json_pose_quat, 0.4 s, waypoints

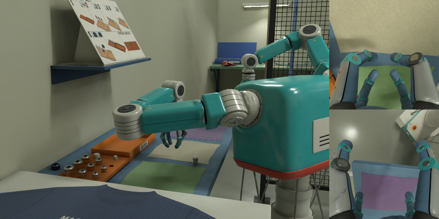R 433 -213 143, 0 0 -100, 0 100 0, 126, tips 0 -73 123, 72 0 123, 0 72 123, -72 0 123. L 346 288 66, 0 -1 -100, -12 -99 1, 34, tips 0 24 123, 24 0 123, 0 -24 123, -24 0 123. Base. Camera -696 1021 488, 81 -54 -22, -56 -83 -1
{"right": {"position": [0.433, -0.213, 0.143], "rotation": [0.001, 0.000, -1.000, 0.000], "gripper": 0.126, "thumb": [0.000, -0.073, 0.123], "index": [0.072, 0.000, 0.123], "middle": [0.000, 0.072, 0.123], "ring": [-0.072, 0.000, 0.123]}, "left": {"position": [0.346, 0.288, 0.066], "rotation": [0.003, 0.998, -0.060, 0.001], "gripper": 0.034, "thumb": [0.000, 0.024, 0.123], "index": [0.024, 0.000, 0.123], "middle": [0.000, -0.024, 0.123], "ring": [-0.024, 0.000, 0.123]}, "base": [0.000, 0.000, 0.000]}

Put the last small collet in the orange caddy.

{"left": {"gripper": 0.035, "index": [0.023, 0.000, 0.123]}, "base": [-0.072, 0.000, 0.001]}
